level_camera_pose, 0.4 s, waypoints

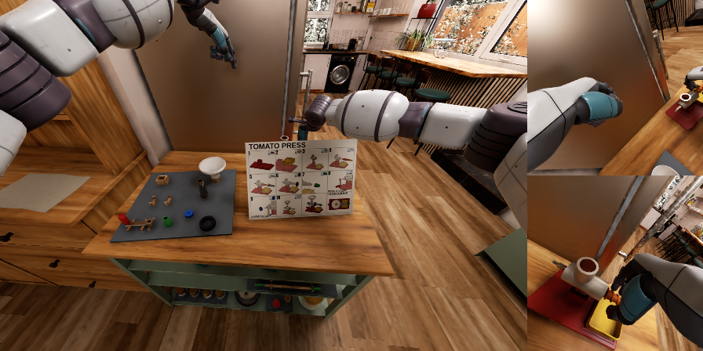R 188 462 748, -2 100 -1, 11 1 99, 34, tips 21 31 153, 30 86 154, 5 85 155. L -163 127 751, -5 100 2, -32 0 -95, 0, tips 45 -98 117, 41 -139 148, 7 -50 85. Base. Head -10 41. Camera 592, 0 65 76, 100 0 0
R547615437498600499511501599034t500500500i500500500m500500500 L459532438495600502468500405000t500500500i500500500m500500500 B500500500 E500500

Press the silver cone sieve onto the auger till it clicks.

R547612437498600499511501599042t500495500i500505500m500505499 Lt499502500i500503501m500500496
